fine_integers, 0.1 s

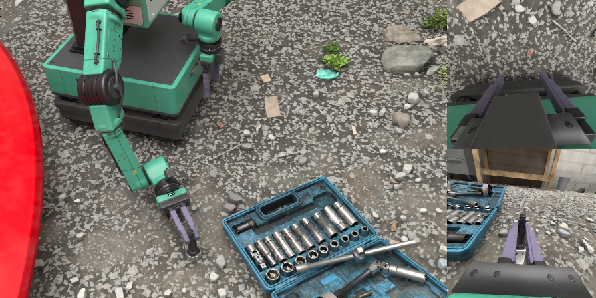R 384 -555 72, 67 -73 -13, -74 -68 0, 15. L 269 -23 137, 0 0 -100, 0 -100 0, 80. Camera 715 -1266 1132, -23 68 -70, 96 29 -2
38375,-55524,7213,18639,-8156,16283,1467,26917,-2252,13664,-31390,-22,37,8000

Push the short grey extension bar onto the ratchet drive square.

38265,-55257,6133,18803,-8286,16183,1,26917,-2252,13659,-31400,-21,23,8000
